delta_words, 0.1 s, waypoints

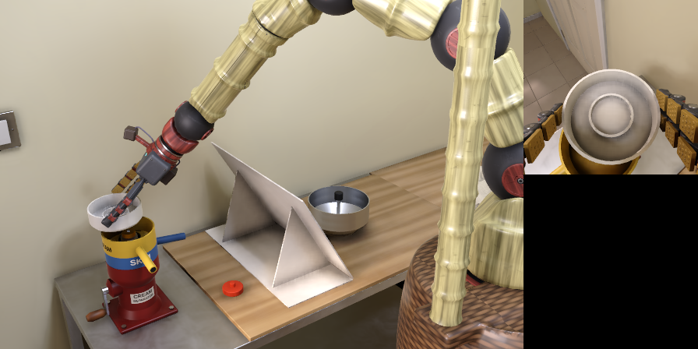R -344 614 1153, -70 72 2, 2 0 100, 114. Camera 1656, -1 43 90, 100 3 0

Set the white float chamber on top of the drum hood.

R right 22 down 3 near 14 close 6
